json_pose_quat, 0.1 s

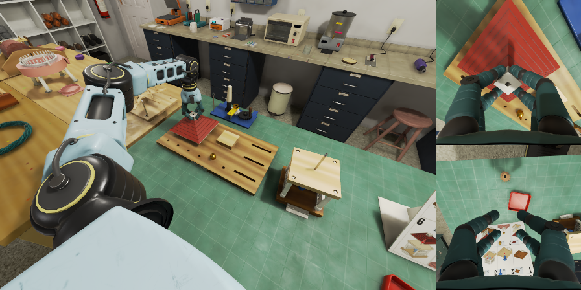R 379 -367 320, 0 0 -100, -17 99 0, 26, tips 19 -22 131, 19 21 131, -19 22 131, -19 -21 131. L 488 565 113, 0 0 -100, 84 -54 0, 5, tips 19 10 131, 19 -11 131, -19 -14 131, -19 13 131. Base. Camera 111 55 590, 49 46 -74, 68 -73 0
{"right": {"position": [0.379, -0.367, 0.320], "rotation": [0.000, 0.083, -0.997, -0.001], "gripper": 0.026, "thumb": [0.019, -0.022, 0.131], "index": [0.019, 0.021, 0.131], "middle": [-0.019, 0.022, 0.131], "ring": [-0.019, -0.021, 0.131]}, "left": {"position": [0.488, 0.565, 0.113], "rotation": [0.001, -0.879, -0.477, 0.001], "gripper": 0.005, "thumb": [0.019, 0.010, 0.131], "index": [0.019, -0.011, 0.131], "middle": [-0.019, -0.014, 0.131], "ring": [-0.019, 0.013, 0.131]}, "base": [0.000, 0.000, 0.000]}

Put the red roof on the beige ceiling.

{"right": {"rotation": [0.001, 0.083, -0.997, -0.002], "middle": [-0.019, 0.021, 0.131]}, "left": {"position": [0.488, 0.564, 0.124], "gripper": 0.000, "thumb": [0.019, 0.002, 0.127], "index": [0.019, 0.002, 0.126], "middle": [-0.019, -0.002, 0.125], "ring": [-0.019, 0.001, 0.126]}}
